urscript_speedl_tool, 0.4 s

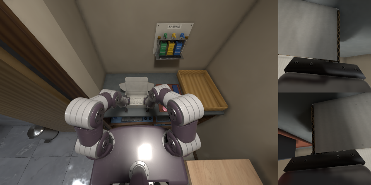R 89 827 479, 1 74 67, -100 3 -1, 14. L -136 830 482, -2 76 64, -100 -2 -1, 14. Base. Camera 1709, 0 83 56, 100 0 0

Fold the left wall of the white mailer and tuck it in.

speedl(in_tool([-0.004, 0.002, -0.005, -0.01, 0.05, 0.03]), a=5) # right
rq_move(147) # right
speedl(in_tool([-0.034, -0.001, -0.025, 0.01, 0.12, -0.02]), a=5) # left
rq_move(146) # left
set_base([0.000, 0.000, 0.000])
